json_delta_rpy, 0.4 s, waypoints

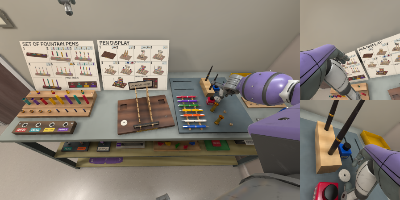R 401 -598 34, 1 0 -100, 52 -85 0, 28, tips 16 17 107, 16 77 108, 6 44 74, -10 40 66. L 574 32 505, 0 0 -100, -100 0 0, 96, tips 15 12 123, 21 -106 124, 4 -106 125, -13 -107 122. Base. Head -21 50. Camera 99 -28 591, 60 -23 -77, -36 -93 0

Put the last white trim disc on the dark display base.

{"right": {"position": {"x": 4.4, "y": -0.1, "z": -20.9}, "thumb": {"thumb_x": 0.0, "thumb_y": 1.5, "thumb_z": 0.0}, "index": {"index_x": 0.0, "index_y": -1.5, "index_z": 0.0}, "middle": {"middle_x": 0.0, "middle_y": 0.0, "middle_z": -0.2}, "ring": {"ring_x": 0.0, "ring_y": 0.0, "ring_z": 0.1}}, "left": {"position": {"x": 0.0, "y": -0.1, "z": 0.0}, "rotation": {"roll": 0.0, "pitch": -0.1, "yaw": 0.0}}, "head": {"pan": 0.1, "tilt": -0.1}}
